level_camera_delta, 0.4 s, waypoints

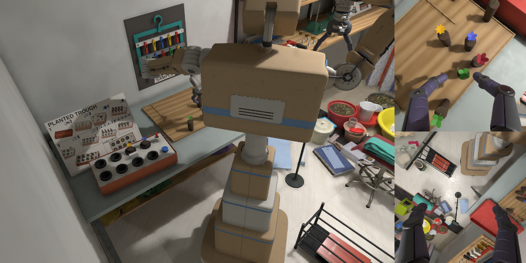R 548 599 1153, 0 100 0, -95 0 31, 126, tips 0 -74 146, 0 74 147. L -19 985 1373, 8 90 42, 98 0 -19, 49, tips 0 33 146, 0 -33 146. Base. Camera 1127, -4 66 75, 100 5 0

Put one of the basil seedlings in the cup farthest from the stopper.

R500500500500500500500 L511508503501504500499t500500500i500500500 B500500500
